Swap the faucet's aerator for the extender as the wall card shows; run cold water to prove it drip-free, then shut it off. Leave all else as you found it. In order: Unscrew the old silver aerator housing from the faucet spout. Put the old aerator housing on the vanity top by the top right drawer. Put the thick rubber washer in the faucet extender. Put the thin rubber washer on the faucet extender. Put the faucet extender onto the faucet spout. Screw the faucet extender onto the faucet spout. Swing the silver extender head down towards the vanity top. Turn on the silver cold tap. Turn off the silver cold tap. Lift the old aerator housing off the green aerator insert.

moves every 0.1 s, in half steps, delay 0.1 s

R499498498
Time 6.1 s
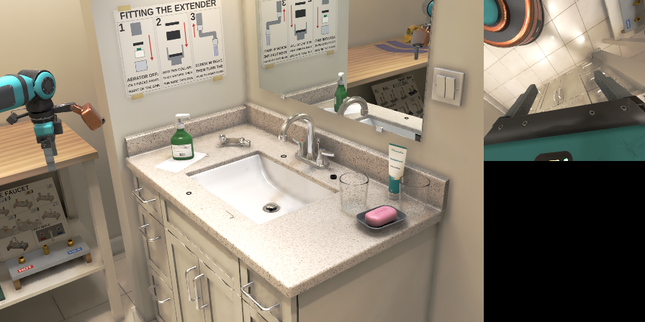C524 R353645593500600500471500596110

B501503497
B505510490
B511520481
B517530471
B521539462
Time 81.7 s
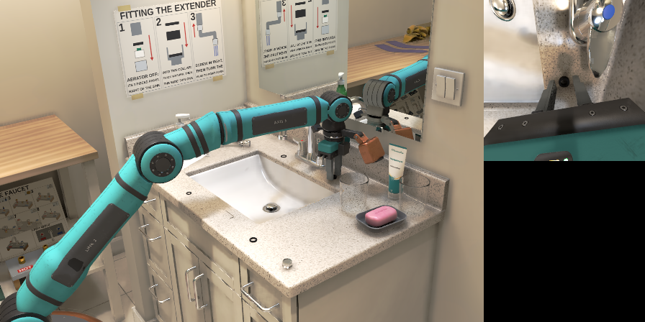C524 R562682619500600500568500573033

R497496499500500500497
R497496499500500500496
hold
R497496499500500500497
hold
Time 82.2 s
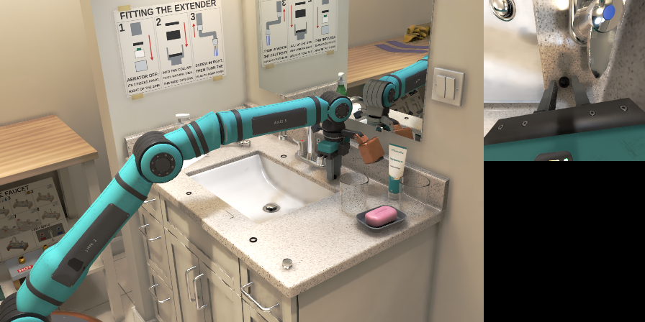C524 R562682619500600500568500573026

R497496499500500500497
hold
R497496497500500500497
hold
hold
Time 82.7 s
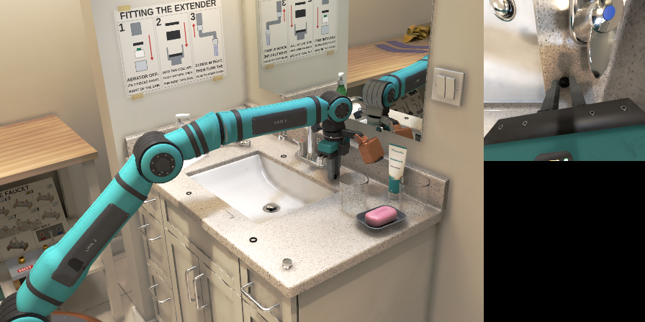C524 R562682619500600500568500573020

R497496499500500500497
hold
hold
R499494498
R499490498
R497480499
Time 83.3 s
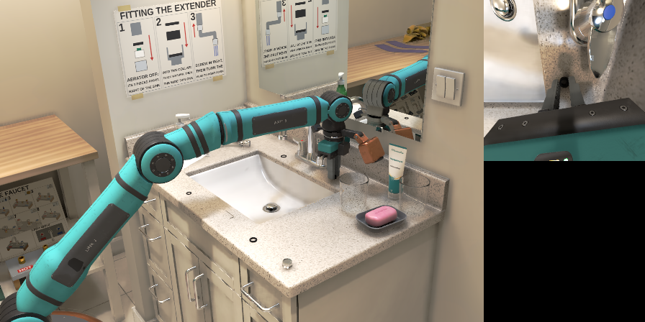C524 R562681619500600500568500573018

R497470499
R495456498
R489448493
R472440487500498500500
R454436478500494500500
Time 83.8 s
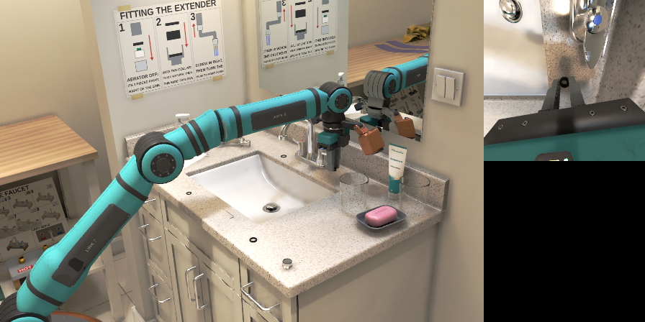C524 R561673618500600500568500573018

R433434469502492499500
R418438462500490500500
R410440463500490500500
R406442468500488500500
R405448485500488500500
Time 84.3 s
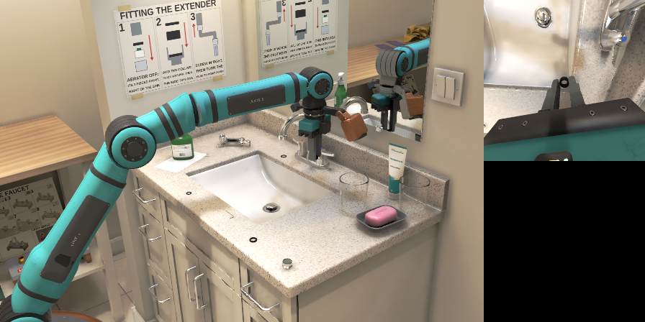C524 R544659611500600500563500578018

R404454505500488500500
R402462529500488500500
R403466544500488500500
R405472556500488500500
R408476563500488500500
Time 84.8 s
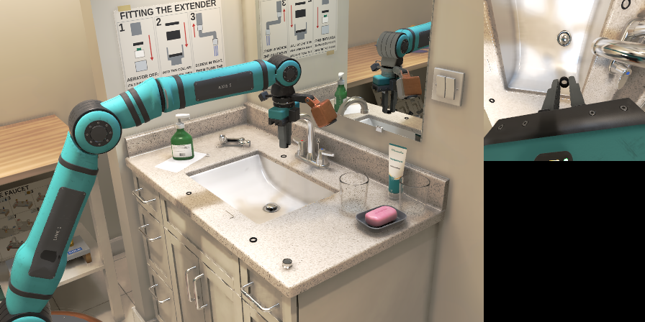C524 R522650616500600500554500584018

R413482572500488500500
R418486579500490500500
R424490583500490500500
R425494587501490502500
R428494588501490502500
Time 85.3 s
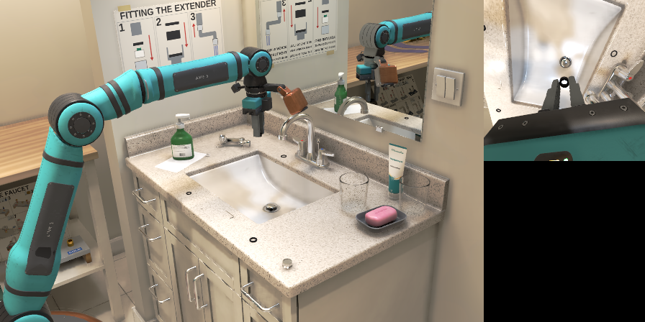C524 R503648634501600499547500588018

R433496590500490500500
R441502596500492500500
R447508600502492499500
R452512603503494501500
R455514604503494501500
